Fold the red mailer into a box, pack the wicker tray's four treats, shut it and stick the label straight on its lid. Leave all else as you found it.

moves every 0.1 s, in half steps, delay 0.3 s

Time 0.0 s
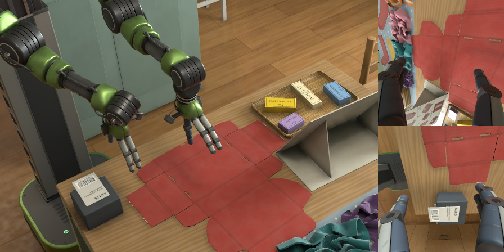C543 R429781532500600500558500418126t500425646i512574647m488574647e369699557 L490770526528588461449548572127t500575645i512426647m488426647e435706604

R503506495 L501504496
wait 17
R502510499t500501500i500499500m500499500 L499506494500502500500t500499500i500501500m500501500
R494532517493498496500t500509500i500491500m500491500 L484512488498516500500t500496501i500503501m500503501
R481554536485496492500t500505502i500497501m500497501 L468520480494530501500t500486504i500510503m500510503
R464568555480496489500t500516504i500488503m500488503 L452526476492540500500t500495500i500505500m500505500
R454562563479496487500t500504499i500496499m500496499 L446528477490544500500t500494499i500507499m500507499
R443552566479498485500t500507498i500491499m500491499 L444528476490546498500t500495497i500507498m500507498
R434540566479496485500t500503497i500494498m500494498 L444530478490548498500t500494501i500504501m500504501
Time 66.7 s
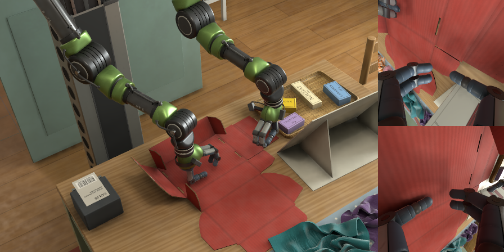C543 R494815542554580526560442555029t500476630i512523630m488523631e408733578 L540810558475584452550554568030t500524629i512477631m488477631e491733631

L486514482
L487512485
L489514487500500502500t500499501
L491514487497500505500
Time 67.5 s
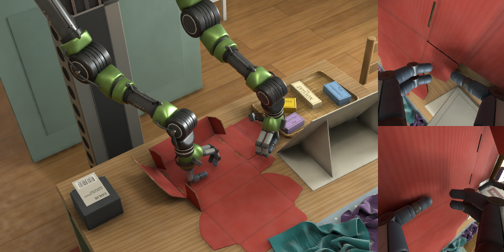C543 R494815542554580526560442555030t500476630i512523630m488523631e408733578 L541817555478586453546552572031t500525629i512477631m488477631e494730626

Rt500482507 L492490492475500517500t500494500
L490484491481502512500t500492499
L488480491488508507500t500490498
L484478490492516500500t500490497
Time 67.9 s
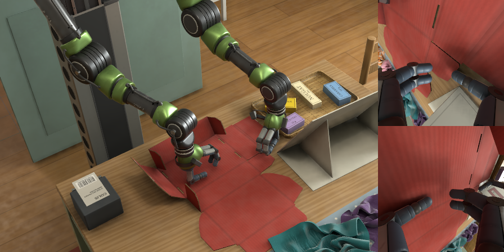C543 R494815541553580526560442555030t500476630i512523630m488523631e408733578 L540815555471578444543563565034t500528631i512477631m488477631e494732630

L478476488495524495500t500490497
Rt500483506 L473474485496532491500t500492497
L469474482494536490500
L465478481494538490500
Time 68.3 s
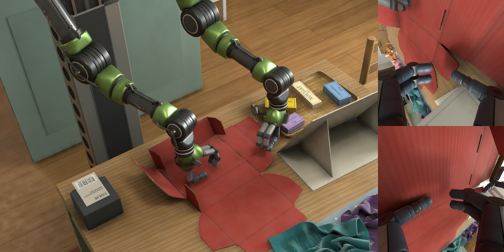C543 R494815541553580526560442555030t500476630i512523630m488523631e408733578 L540810555466571439543570557031t500525631i512477631m488477631e493733634

L453490472494536490500t500500501
Rt500484506 L438502460496532491500t500502502
L422510448498522493500t500505503
L423508438t500505502
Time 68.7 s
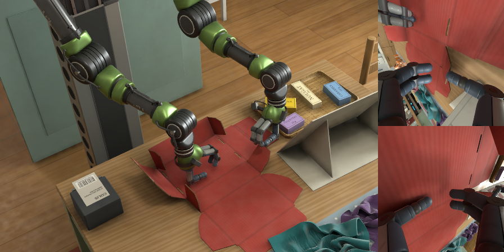C543 R494815541554580526560442555030t500476630i512523630m488523631e408733578 L536804554460572444558568546023t500517627i512477631m488477631e490735634

L424516438t500505502
L428532441t500504501
L440550450t500503501
L455562458t500502500
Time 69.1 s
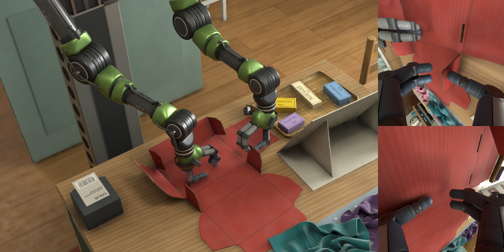C543 R494815541554580526560442555029t500476630i512523630m488523631e408733578 L526804548456573448567565536026t500519629i512477631m488477631e486735633

Rt500484506 L474554473
L487540485
L498524491
L502516492
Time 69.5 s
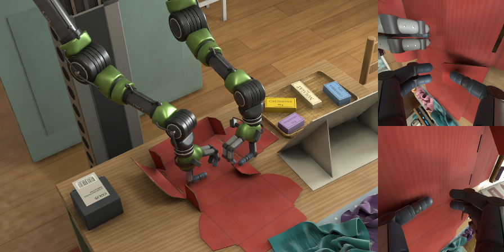C543 R494815541554580526560442555029t500476630i512523630m488523631e408733578 L513809538456573448567565535030t500524630i512477631m488477631e483734628

Lt500501501
Rt500485506 L504510493502500500500
L523484497512498493500
L545458501522496485500
